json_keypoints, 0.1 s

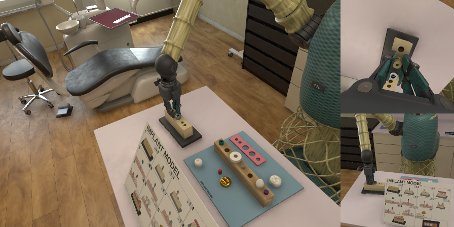R 747 -228 91, -1 0 -100, -99 -15 1, 19. Base. Camera 982 545 794, -20 -72 -66, -92 37 -12
{"arm": {"points": [747.6, -227.6, 211.4, 765.9, -224.8, 91.3, 727.8, -230.5, 91.5]}, "base": [0.0, 0.0, 0.000]}

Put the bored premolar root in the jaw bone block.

{"arm": {"points": [747.1, -227.3, 210.1, 770.5, -223.7, 90.0, 722.2, -230.8, 90.2]}}
